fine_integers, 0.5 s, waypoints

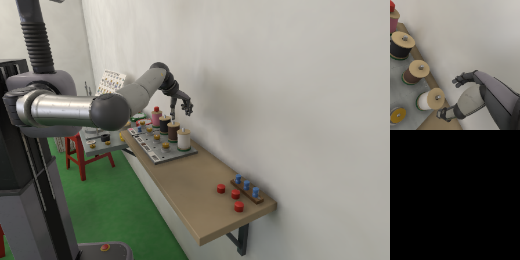R 499 61 163, 1 -2 -100, 78 62 0, 62, tips 12 2 104, 20 77 106, 5 76 106, -8 34 55. Base. Camera 491 -835 462, 7 92 -38, 100 -7 -1
49879,6106,16291,13513,28095,-250,6236,1233,153,10441,2014,7676,10566,515,7622,10554,-810,3382,5473,0,0,0

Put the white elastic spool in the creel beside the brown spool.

45544,5131,11450,1449,31297,-71,6275,1239,82,10439,2014,7736,10561,511,7686,10551,-808,3375,5503,2,3,0
